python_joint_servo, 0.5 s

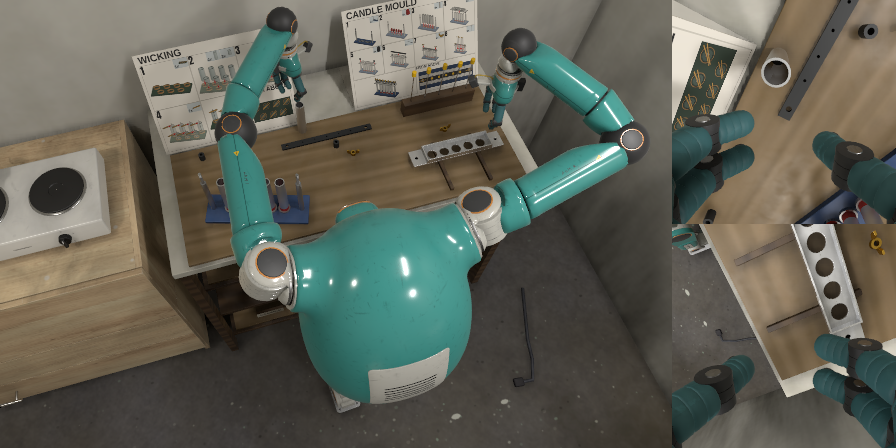R joints 84 111 -49 117 -63 100 -126, 328 -400 1123, 1 0 -100, 94 -34 1, 35, tips 0 -27 146, 12 26 147, -12 25 147. L joints 110 28 -69 44 -87 102 -115, 599 62 1071, -1 0 -100, -91 -42 1, 34, tips 0 26 145, 12 -26 146, -12 -26 147. Torso joints 469. Base. Camera -417 200 2193, 46 -11 -88, -27 -96 -2
right.servo_j([1.461, 1.930, -0.858, 2.047, -1.106, 1.750, -2.202])
right.gripper.move(0.035)
right.move_thumb(0.000, -0.027, 0.146)
right.move_index(0.012, 0.026, 0.147)
right.move_middle(-0.012, 0.025, 0.147)
left.servo_j([1.920, 0.481, -1.203, 0.768, -1.511, 1.774, -2.002])
left.gripper.move(0.034)
left.move_thumb(0.000, 0.026, 0.145)
left.move_index(0.012, -0.026, 0.146)
left.move_middle(-0.012, -0.026, 0.147)
torso.move(0.469)
base.move(0.000, 0.000, 0.000)

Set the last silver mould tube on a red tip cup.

right.servo_j([1.460, 1.932, -0.859, 2.046, -1.105, 1.747, -2.205])
right.move_thumb(0.000, -0.027, 0.145)
right.move_middle(-0.012, 0.025, 0.146)
left.servo_j([1.899, 0.329, -1.235, 0.536, -1.552, 1.688, -2.299])
left.move_thumb(0.000, 0.025, 0.145)
